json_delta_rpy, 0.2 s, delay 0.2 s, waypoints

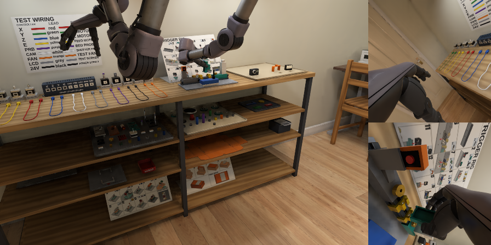R 535 -417 960, -36 -69 -62, 89 -46 0, 31, tips 15 23 124, 22 69 125, 5 69 125, -12 43 56, -28 40 51. L 472 334 1141, 12 23 -97, -62 -74 -25, 96, tips 15 12 123, 26 -105 124, 5 -106 125, -16 -106 122, -40 -102 103. Base. Camera -479 715 1236, 67 -62 -39, -69 -72 -5

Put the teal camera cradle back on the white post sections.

{"right": {"position": {"x": 0.1, "y": -7.1, "z": 15.0}, "rotation": {"roll": 6.0, "pitch": -2.9, "yaw": -0.1}, "grip": 0.17, "thumb": {"thumb_x": 3.1, "thumb_y": 29.0, "thumb_z": -9.9}, "index": {"index_x": -1.0, "index_y": -15.6, "index_z": -5.1}, "middle": {"middle_x": 0.0, "middle_y": -15.6, "middle_z": -5.9}, "ring": {"ring_x": 0.1, "ring_y": 0.2, "ring_z": -0.2}, "little": {"little_x": 0.4, "little_y": -0.7, "little_z": 0.7}}, "left": {"position": {"x": -0.1, "y": 0.0, "z": 0.0}, "rotation": {"roll": -0.2, "pitch": 0.2, "yaw": 0.3}}, "base": {"forward": 0.4, "left": 0.5, "turn_left": 0.0}}
